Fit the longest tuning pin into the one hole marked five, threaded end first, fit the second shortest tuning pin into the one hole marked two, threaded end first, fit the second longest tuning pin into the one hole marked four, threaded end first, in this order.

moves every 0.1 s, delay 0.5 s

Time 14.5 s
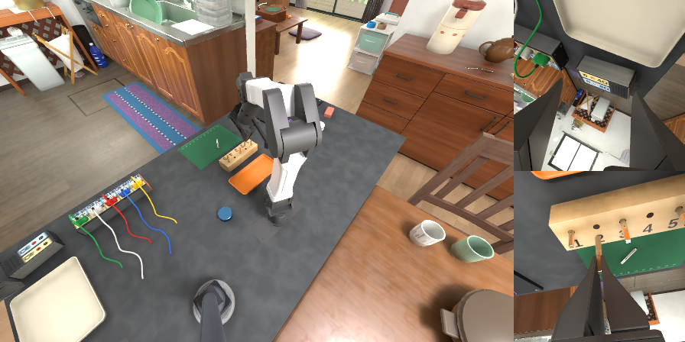C553 R489635396463587534428497431005 L355633262483573566425533443075

R497498501496500493500
R498498501497500494500
R499500500497500496500
R499504499497500497500
R499507499
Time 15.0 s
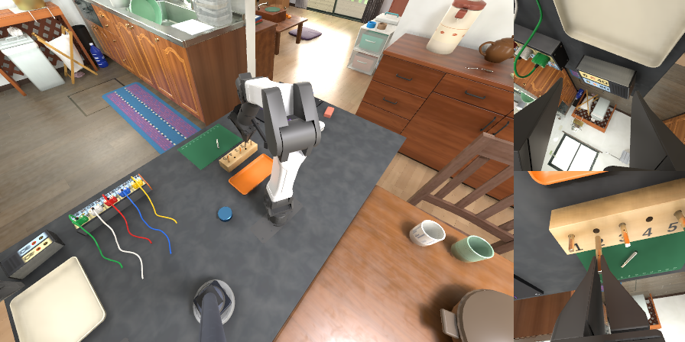C553 R489636395466589531428496431005 L355633262483573566425533443075

R499506499
hold
hold
hold
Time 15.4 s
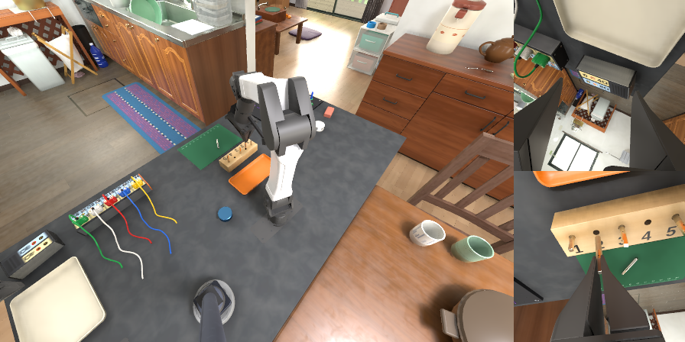C553 R488636395473592527428499431005 L355633262483573566425533443075

R504507499
R506509500
R505510501
R504509503500501499500
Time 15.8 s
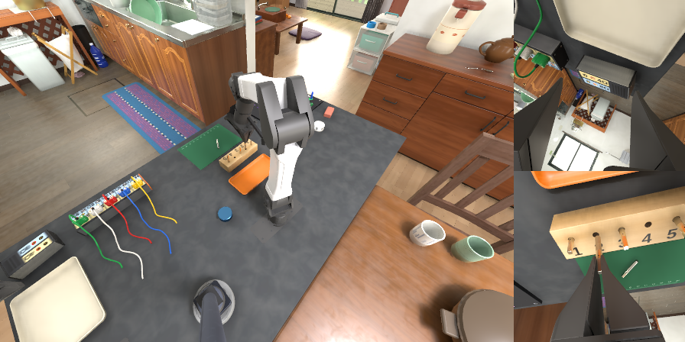C553 R488637395473593526428499431005 L355633262483573566425533443075

R503510503
R503511503
hold
R503512503
hold
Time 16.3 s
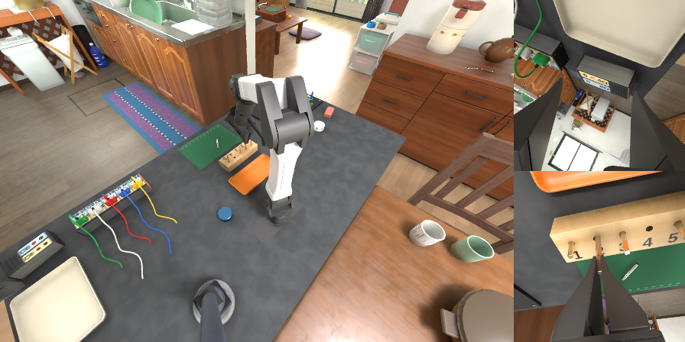C553 R489638395473593526428499431005 L355633262483573566425533443075

hold
R502506505500502499500
R501502506501502499500
R502505505500502499500
R504509503499502499500
R504511503
R504512503
hold
R503513502
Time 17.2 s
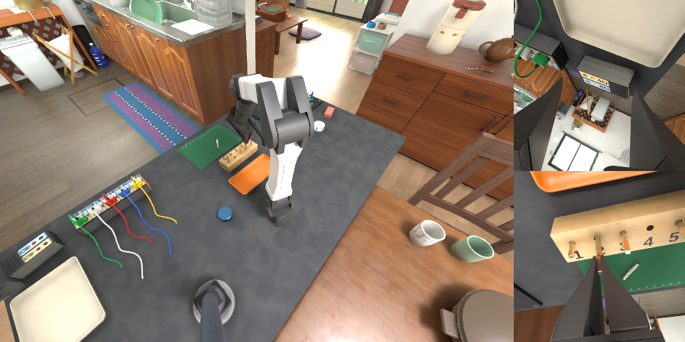C553 R489638395474593526427498431005 L355633262483573566425533443075

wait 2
R501498502500499499500
R498486502502498500500
R498483502
R499485504503499500500
R499491504
R499497503
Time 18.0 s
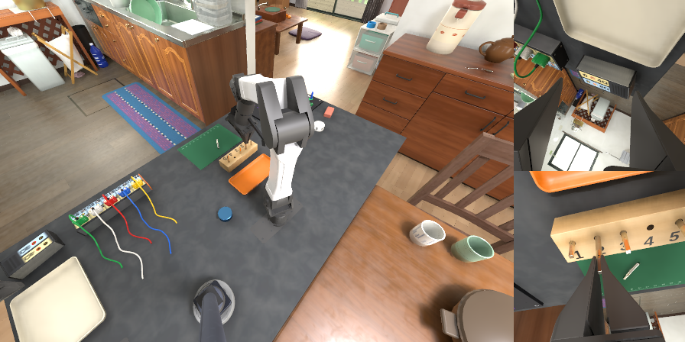C553 R489638395473593526427498431005 L355633262483573566425533443075

R499498503
hold
hold
hold
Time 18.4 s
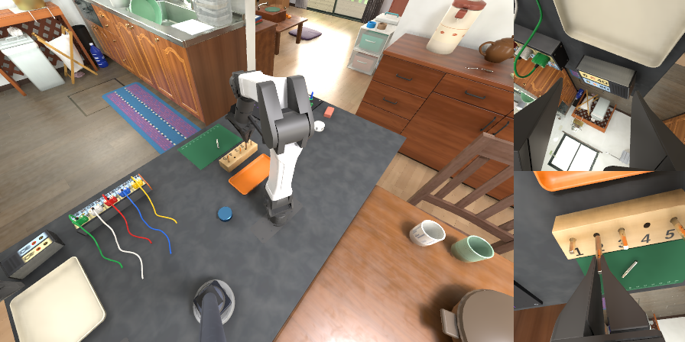C553 R489635394473593524428498430005 L355633262483573566425533443075

R500501498
R500504498501501499500
R500509498500501499500
R500512499499501499500
R500512500
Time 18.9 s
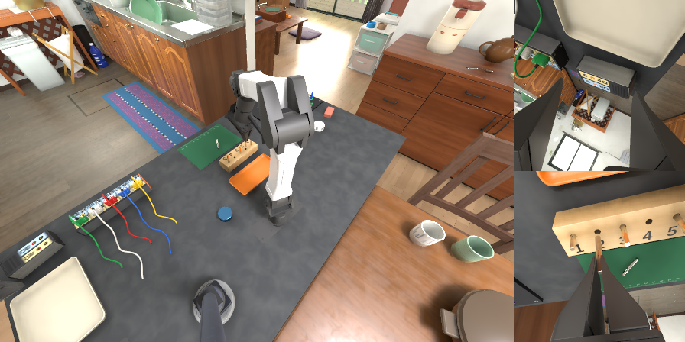C553 R488635395473593526428499430005 L355633262483573566425533443075

R500511500
R500511500
R500512500
R500513500
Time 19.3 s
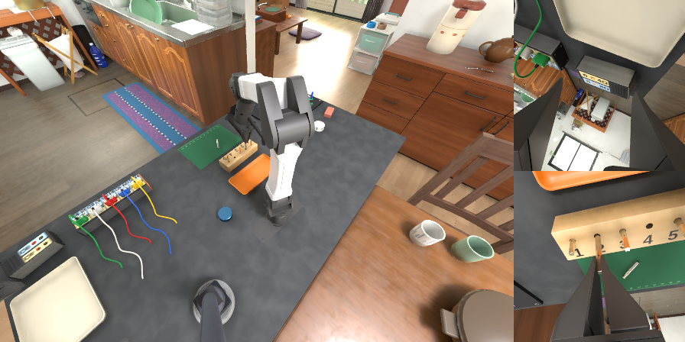C553 R488637395474593526428499431005 L355633262483573566425533443075

hold
hold
R499507503500499499500
R498504506501499499500
R499507504500499499500
R499511502499499498500
R500513502
R500514502
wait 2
R502500503500500499500
R504488503501501499500
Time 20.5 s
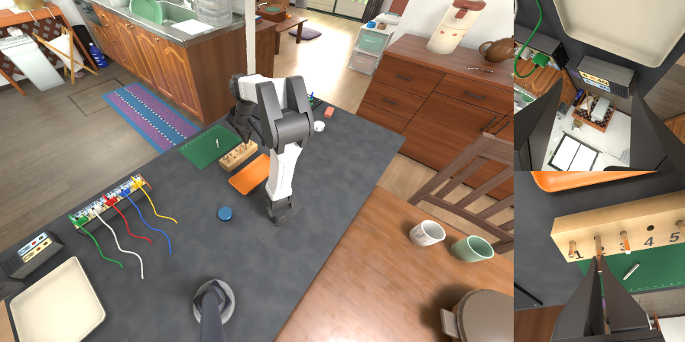C553 R488638395474593526428499431005 L355633262483573566425533443075

R504488503
R503493504503500500500
hold
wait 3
R500505501500501501500
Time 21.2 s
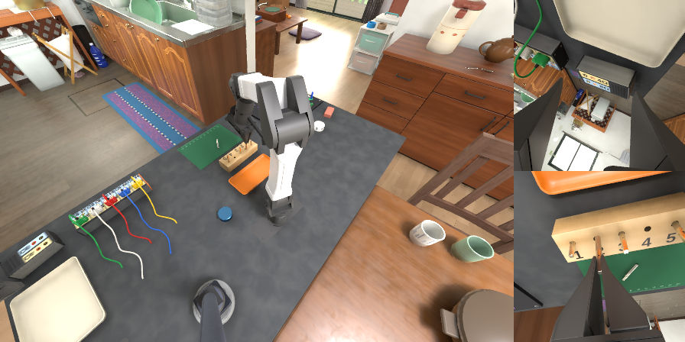C553 R489636394475594525428499431005 L355633262483573566425533443075

R498511500498501502500
R498512500
R499511501
R501511500
R501511499
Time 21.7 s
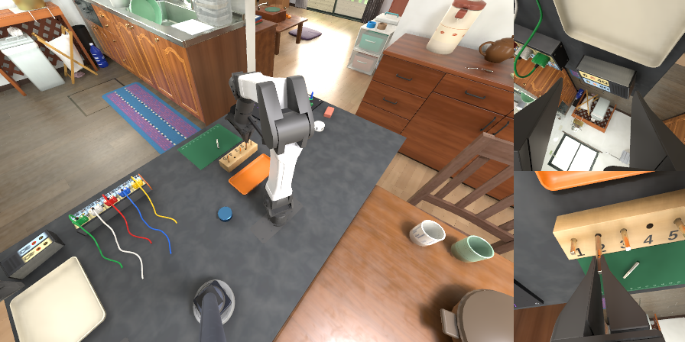C553 R489636395474593526428499431005 L355633262483573566425533443075

hold
hold
hold
R500510499498500499509
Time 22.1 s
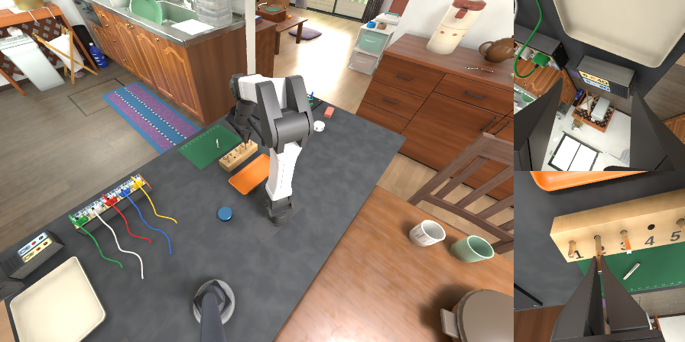C553 R489639395473593526427498431005 L355633262483573566425533443075

R500515499499500499500
R501516499499500499500
R501514499
R500512499
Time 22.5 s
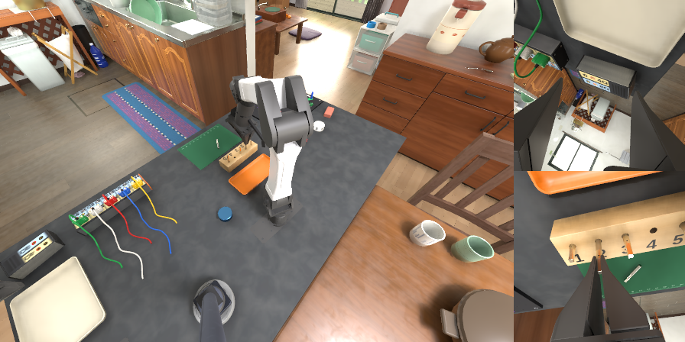C553 R489640395473593526427498431005 L355633262483573566425533443075

R500510498
hold
hold
R501508498499500499513
